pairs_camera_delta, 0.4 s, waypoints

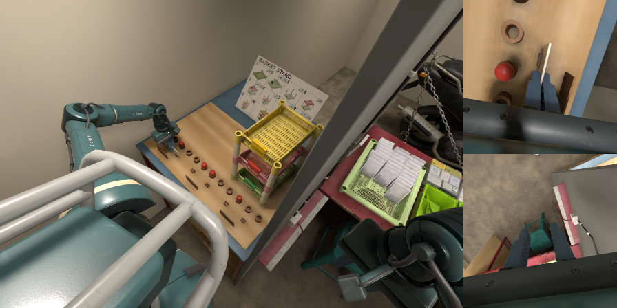R 210 208 388, -6 58 81, -59 -68 44, 32. L -279 -27 1046, 13 71 69, -71 55 -44, 2. Base. Camera 897, 5 -58 -82

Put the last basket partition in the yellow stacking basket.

R: position x=+0 y=+0 z=+0 | L: position x=+40 y=-75 z=-110 rotation rx=-1.8 ry=+5.4 rz=-4.1 grip=-2 | base forward=+0 left=+0 turn_left=+0.0
